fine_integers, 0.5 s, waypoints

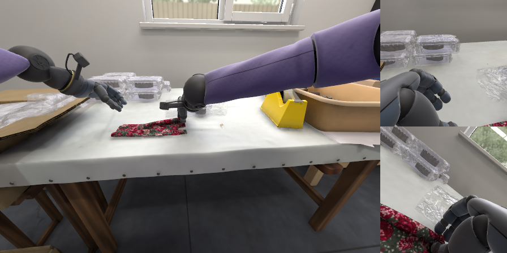R 727 -26 780, 33 9 -94, 94 1 33, 11, tips 17 26 104, 26 53 105, 7 53 105. L 723 181 836, 5 -62 -78, -99 -11 3, 30, tips 16 -18 105, 26 -63 106, 7 -63 106. Head -6 27. Camera 263 -8 988, 88 -9 -47, -10 -100 0
72736,-2587,77993,20440,20995,4405,1148,1719,2616,10412,2632,5324,10541,718,5325,10541,72348,18113,83642,19442,-17171,6498,3005,1620,-1760,10550,2632,-6325,10624,718,-6325,10624,-978,4796

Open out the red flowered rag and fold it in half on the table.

72989,-2539,78165,20427,20985,4425,489,1681,2941,10499,2632,4969,10539,718,5106,10504,72363,18122,83656,19446,-17201,6506,3028,1640,-1806,10553,2632,-6287,10619,718,-6332,10620,-977,4791
